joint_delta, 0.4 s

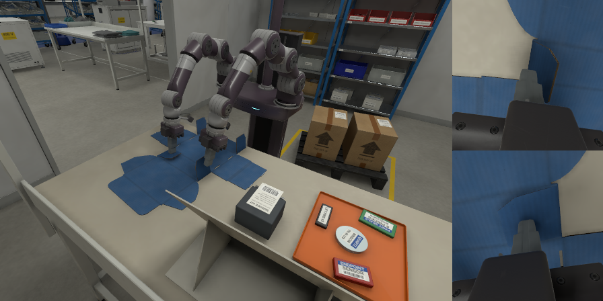R joints -12 50 13 73 2 35 11, 576 -73 27, 14 5 -99, 0 -100 -5, 0. L joints -4 45 8 84 6 32 -2, 576 141 71, 20 -7 -98, -3 -100 7, 0. Torso joints 674. Base. Camera 1081 607 592, -66 -50 -56, -63 78 4

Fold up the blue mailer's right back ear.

R527446503537502503470500 L521518499473495503326500 B500500500
